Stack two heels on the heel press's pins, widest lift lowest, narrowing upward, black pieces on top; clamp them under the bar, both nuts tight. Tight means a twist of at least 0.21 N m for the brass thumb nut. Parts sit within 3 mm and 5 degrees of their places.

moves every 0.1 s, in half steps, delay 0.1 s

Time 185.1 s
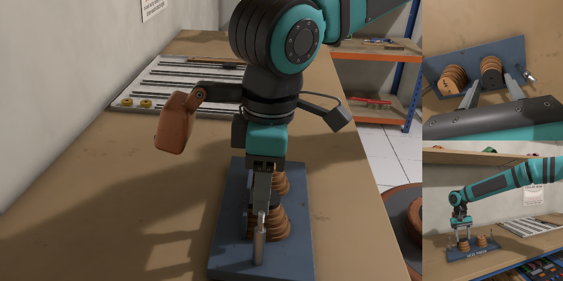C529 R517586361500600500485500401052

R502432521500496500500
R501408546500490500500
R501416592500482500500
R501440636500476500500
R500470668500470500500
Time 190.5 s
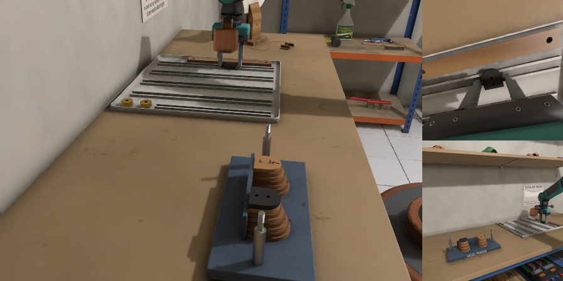C529 R515600554500600500599500483052

hold
hold
R501498498500500500492
R501488498
R501474498
R502444490502502501504
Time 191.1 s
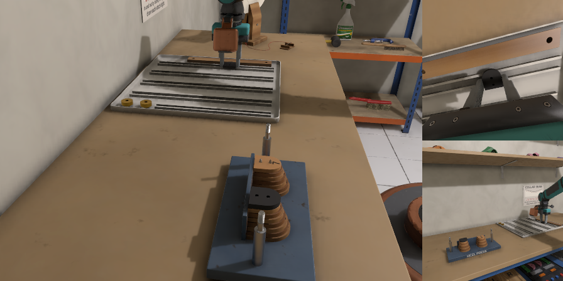C529 R514600554500600500599500483040

R503414477502508501500
R504394447502516501500
R505386410500524500500
R507398374500530500500
R508418348500536500500
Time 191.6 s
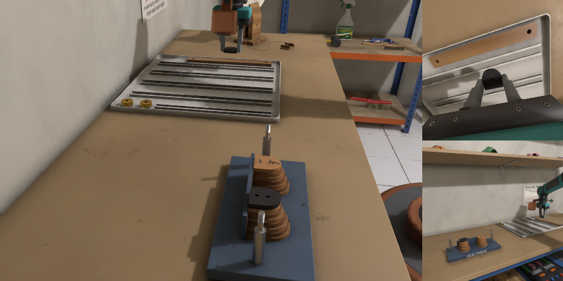C529 R515582545500600500597500474040

R507440335500540500500
R508456327498544499500
R508470322497548501500
R509480320497550501500
R509488320497552501500
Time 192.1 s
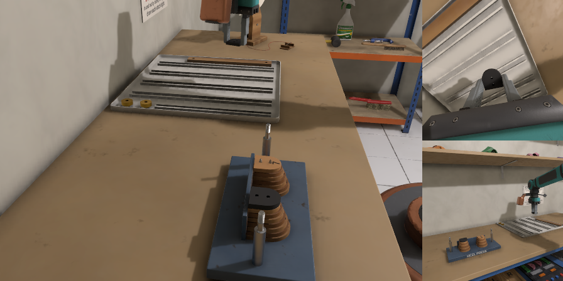C529 R516572511500600501585500447040

R507492320498554499500
R507496320498556499500
R507498320499556502500
R509500320499556502500
R510498319499556502500
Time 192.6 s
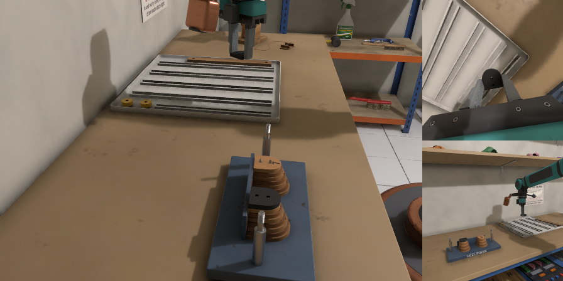C529 R518570475500600501558500419040

R509498320497556501500
R509500320497554501500
R509500320497552501500
R509500320498550499500
R507498320498548499500
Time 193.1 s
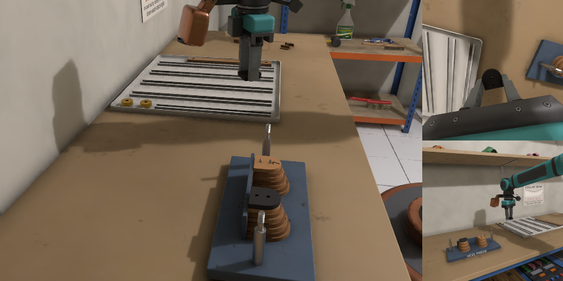C529 R519570439500600501524501403040

R507500320498546499500
R507500320498542499500
R509502320497538501500
R508518338497532501500
R507546365497524501500
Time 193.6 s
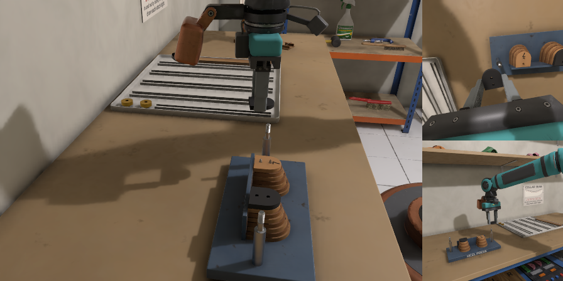C529 R521571403500600501493501400040

R504564406498516499500
R502568446
R502550477
R502528495
hold
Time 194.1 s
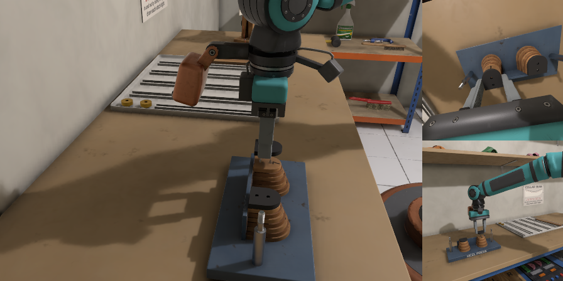C529 R521582387500600500484500401040

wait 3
R502498501
R501498503
R503498503
hold
R503498503
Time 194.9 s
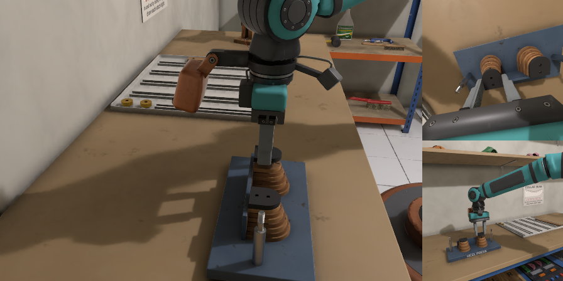C529 R521583387500600500484500401040

hold
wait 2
R502500501
R502504501500502500500
R502506501
R504508502
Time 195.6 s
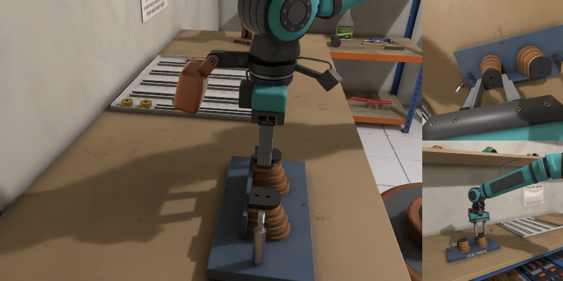C529 R521584387500600500484500401040

R504506502
R504508502
R502506501
R502506501
hold
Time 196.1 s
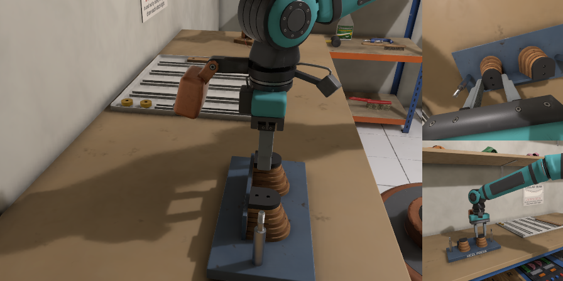C529 R521586387500600500483500401040

hold
hold
hold
R502498501500500500510
R502498501500500500508
hold
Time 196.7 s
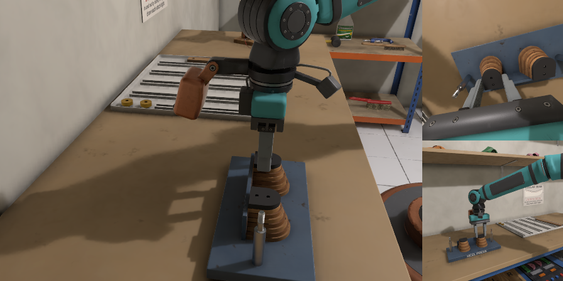C529 R521586387500600500483500401048

hold
R504488502
R503472503
R502444514
R502416536
R503410573
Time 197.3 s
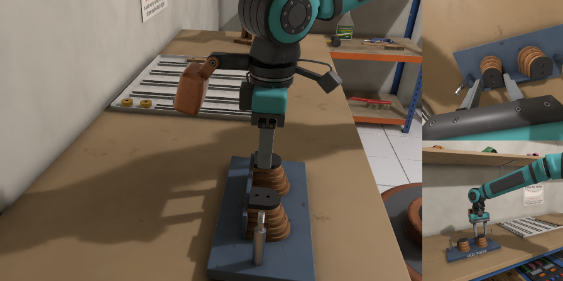C529 R522581388500600500484500401048

R504430620
R505460657
R504482679502500501500
R506492686
R507496689
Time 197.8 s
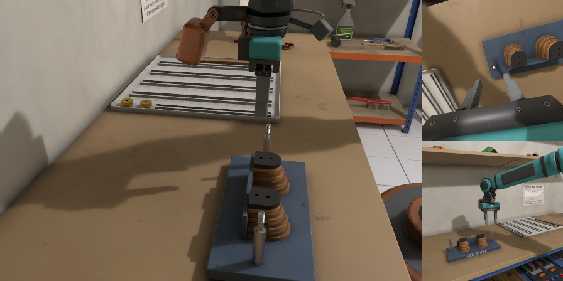C529 R522571414500600500483500401048

R507498689
R507500689504498500500
R507500689
R507498689
R505498688
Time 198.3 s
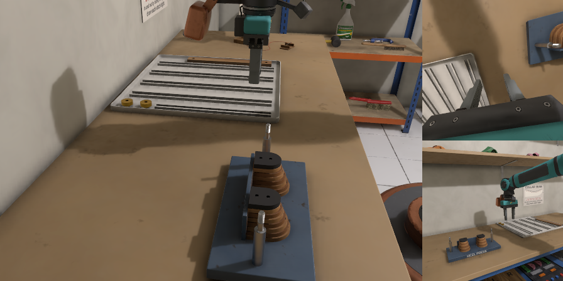C529 R522571452500600501484501401048

R504498690
R504500690504500500500
R504500690
R505500688
R505500688
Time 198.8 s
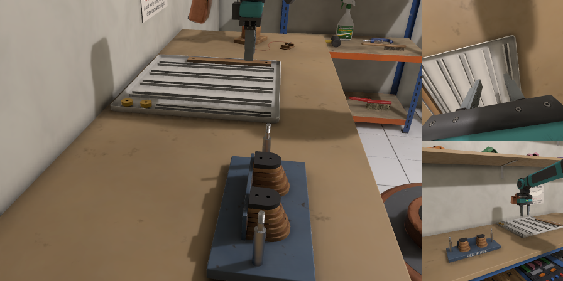C529 R523571490500600501484502401048

R505502688
R505508688504500500500
R505514688
R506522686
R505536683
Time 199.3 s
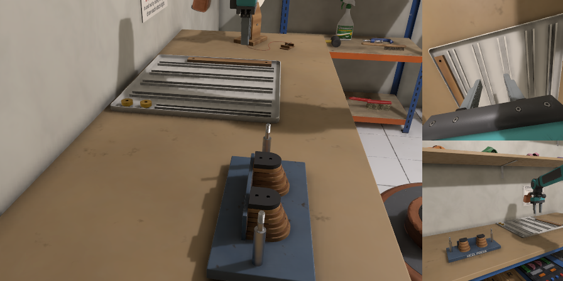C529 R523572527500600502484502401048

R504552679
R504572659504498500500
R504590631
R502594590
R501582553503500499500
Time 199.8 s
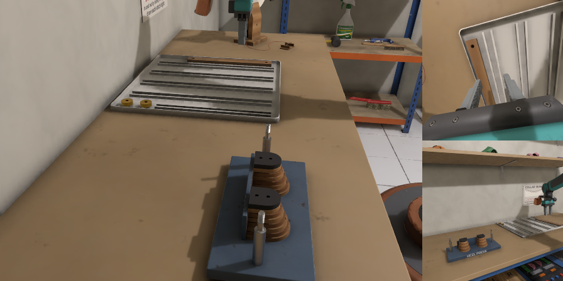C529 R524585560500600503485503401048

R500558524
R501530507
hold
R501502498
hold
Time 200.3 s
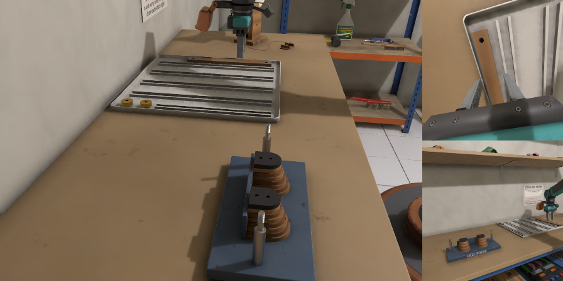C529 R524594565501600504484504401048

hold
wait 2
R502496496
R500496496
hold
hold
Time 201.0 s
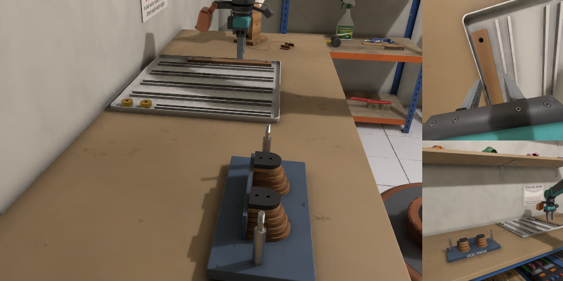C529 R524595565501600504484504401048

hold
R502506496500500500486
R502516496
R502524496
R503522497
R503518499
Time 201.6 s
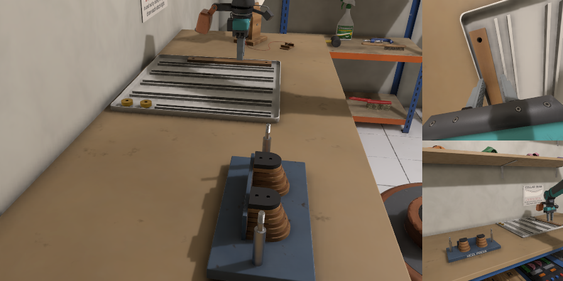C529 R524597564501600504484504401034

R503512499
R501506498
hold
R501500494
R500500491
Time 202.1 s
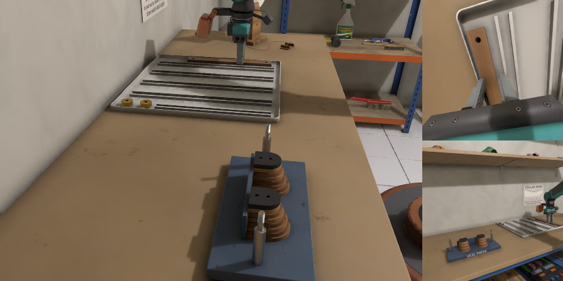C529 R524600564501600504484504401034

R500500489
R500500489
R500500491
R501500494
hold
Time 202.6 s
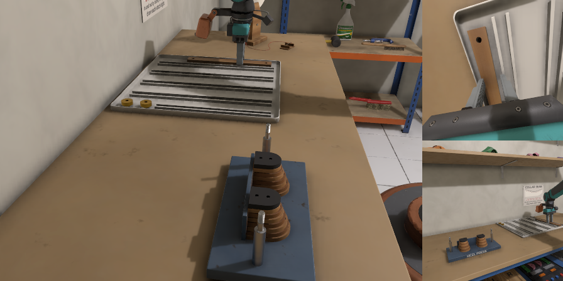C529 R523600563501600505484505401034

hold
R502494496
R503490499
R503488499497502501500
R503488503
R505492504495502502500
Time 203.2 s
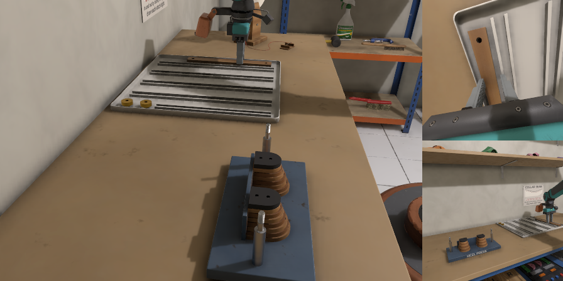C529 R524599563501600504484504401034

R504494506495502502500
R504494506495502502500
R504494506496504500500
hold
hold
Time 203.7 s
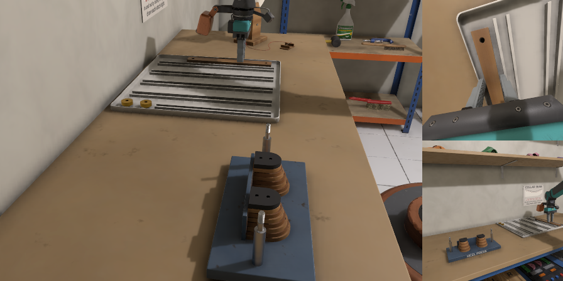C529 R524598565500600500482500402034

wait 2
R501498498
R501502498
R502506496
R502510496
R502512496
R501512498
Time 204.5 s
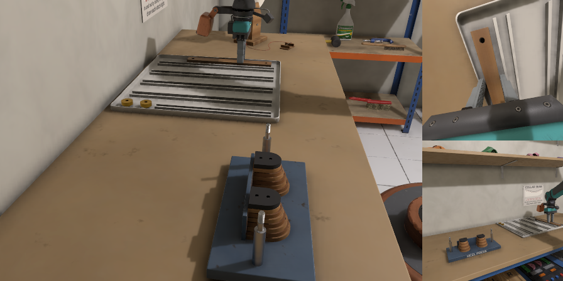C529 R524599564500600500482500402034

R501512498
hold
hold
hold
R501496498500500500486
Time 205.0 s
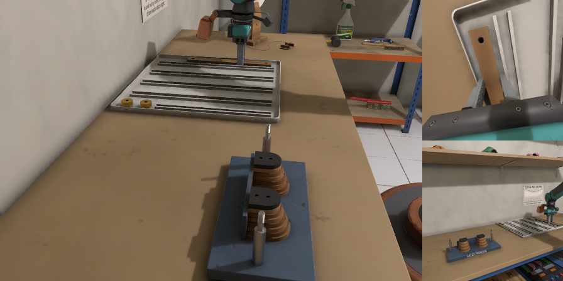C529 R524602564500600500482500402034

hold
hold
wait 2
R503486499
R501470498
R502438490502498501500
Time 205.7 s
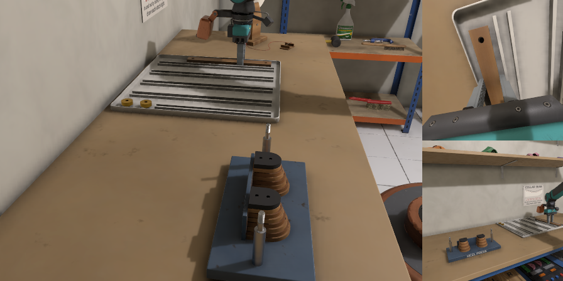C529 R524600565501600500482500402031

R501404474502496501500
R502384442500488500500
R499378403499480502500
R498394366500470500500
R498414340500464500500
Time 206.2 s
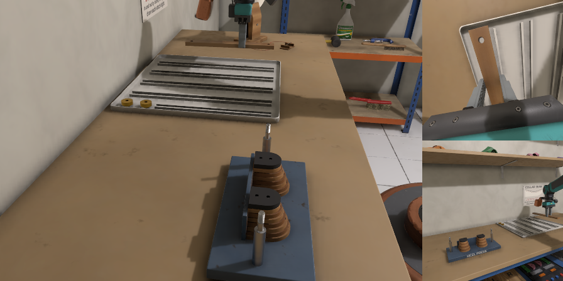C529 R524580552500600500491500400031

R498438325500460500500
R499458318498456499500
R498472316497452501500
R499480314497448501500
R500488312497446501500
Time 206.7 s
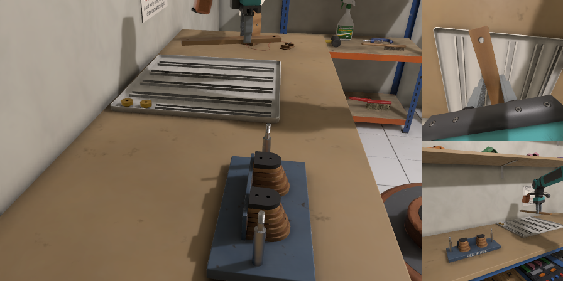C529 R523571516500600501523501403031

R500494312498444499500
R498498311498444499500
R497500313498442499500
R497500313497442501500
R500498312497442501500
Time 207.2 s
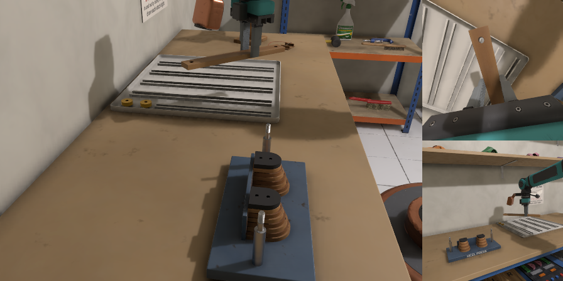C529 R523570478500600501559501419031

R498498311497442501500
R498498311498442499500
R497500313498444499500
R497500313498446499500
R499500314498450499500
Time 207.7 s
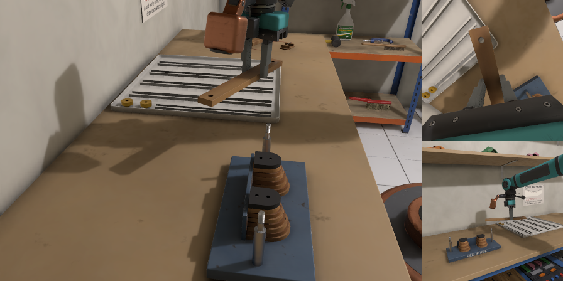C529 R522570440500600501586501449031

R499500314496452498500
R499500314496456498500
R497500313496460500500
R498502320497468501500
R499506333497474501500
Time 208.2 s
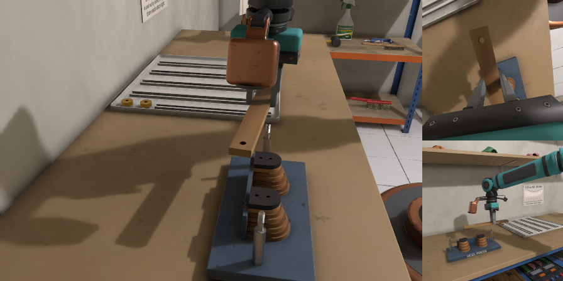C529 R522570403500600501597500477031

R499514368
R498524410498492499500
R500524450
R501516478
hold
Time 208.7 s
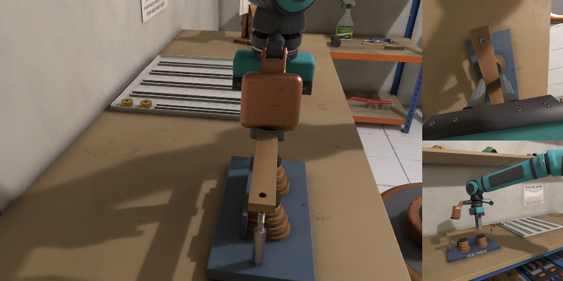C529 R522574384500600500599500484031

hold
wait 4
R503496503
hold
hold
hold
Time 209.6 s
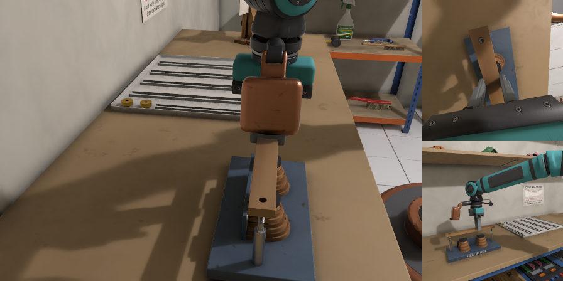C529 R522575384500600500599500484031

hold
R501500503
R501502503
R501506503
R502508501
R504510502
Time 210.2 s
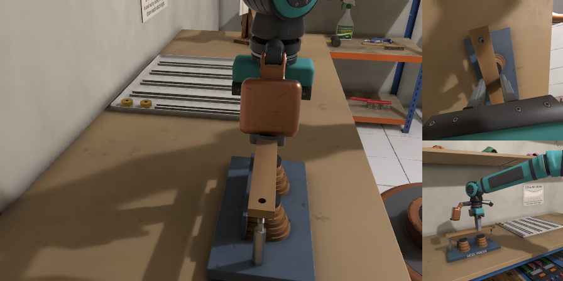C529 R521576384500600500599500484031

R504510502
R504510502
R502510501
R502512501
R502512501
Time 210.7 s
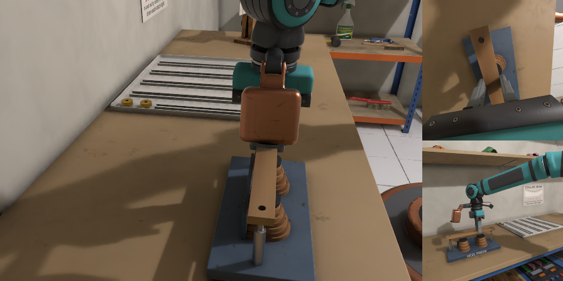C529 R521579384500600500599500484031

R502512501
R502510501
R502510501
R504512502
R504512502
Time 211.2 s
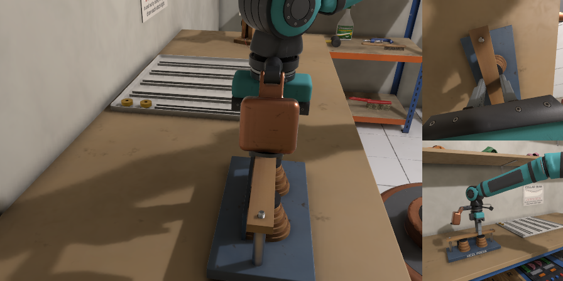C529 R521582384500600500599500484031

R503512503
R501508503
hold
hold
R502496501
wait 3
R502498501500500500510
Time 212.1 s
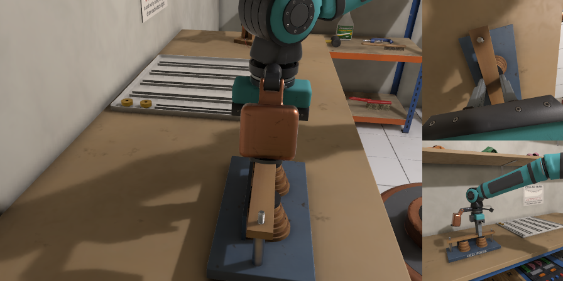C529 R522583384500600500599500484031

R502498501500500500508
hold
hold
R503494503
R503482503
R500466504
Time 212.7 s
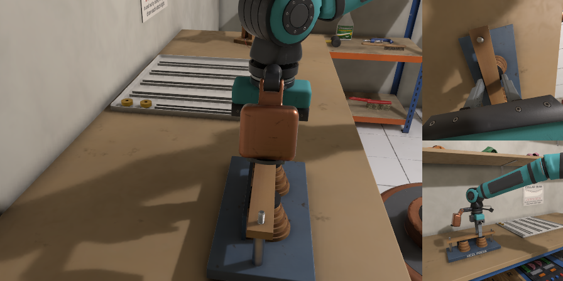C529 R522583384500600500599500484039

R491440516
R478424534
R454432574499504502500
R429454611500508500500
R411478638500510500500
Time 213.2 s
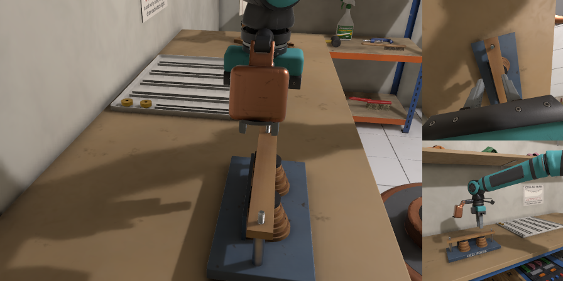C529 R515571393500600500598500482039

R404492650500512500500
R403496652502514501500
R405498652502516501500
R403498652502516501500
R402498654502516501500
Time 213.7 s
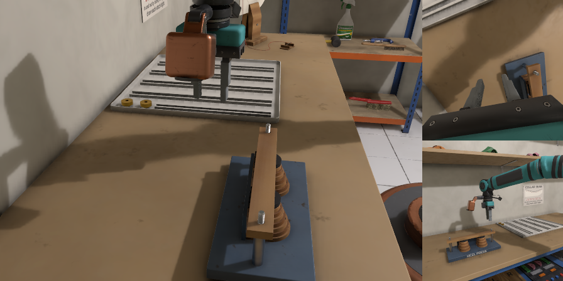C529 R495571423501600499596499473039

R402502654502516501500
R402506654502518501500
R403514652502516501500
R403522652502516501500
R404538648502514501500
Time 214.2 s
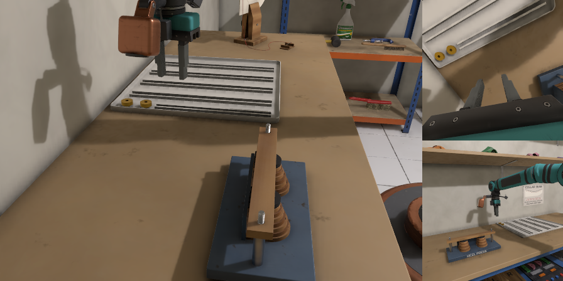C529 R475572454501600500592499462039

R407554643501514503500
R423574621501512503500
R438588595
R463584560502506501500
R479570532
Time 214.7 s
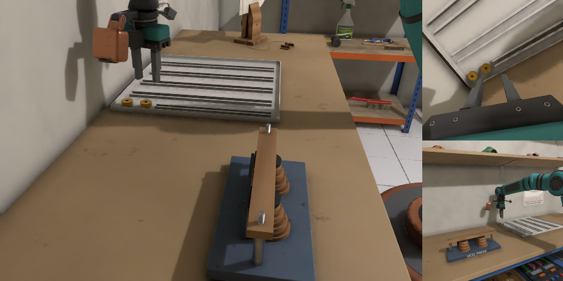C529 R459587477500600499589500455039

R492544514
hold
hold
hold
hold
R502512501
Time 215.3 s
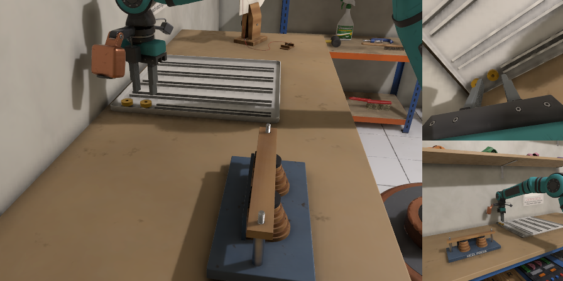C529 R458593478500600500589500454039

R502526501
R502536501
R502534501
R503526499
R503516499
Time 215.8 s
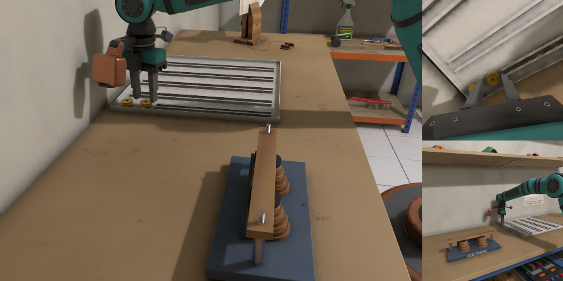C529 R458599478500600500589500454039

R502508501
hold
hold
hold
hold
R503496499500500500481
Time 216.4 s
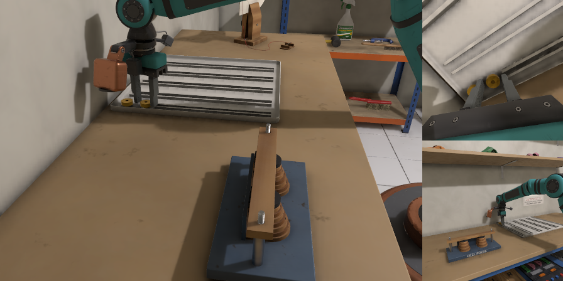C529 R458600479500600500589500454039

hold
hold
R502498501
R502488501
R502472501
R505442493500494500490
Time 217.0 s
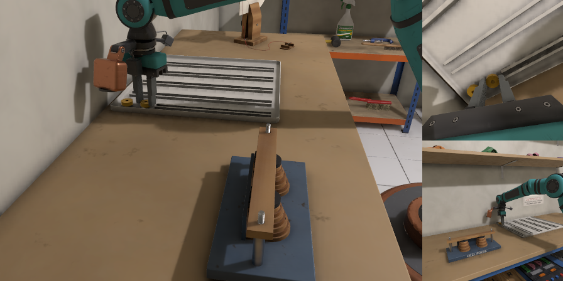C529 R458599478500600500589500454027

R510408478500482500500
R523388449500466500500
R539382412500448500500
R554398377500434500500
R563420353500422500500
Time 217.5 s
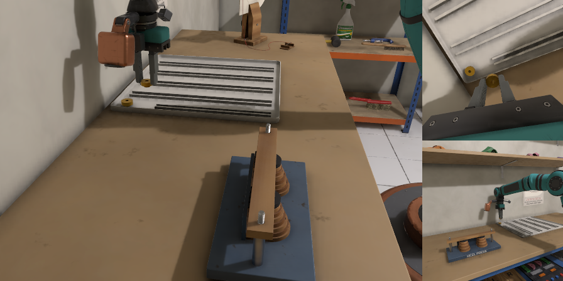C529 R463580467500600501598500478027

R567442342498414499500
R569460338498408499500
R569472338498404499500
R568480340498402499500
R568488344499402497500
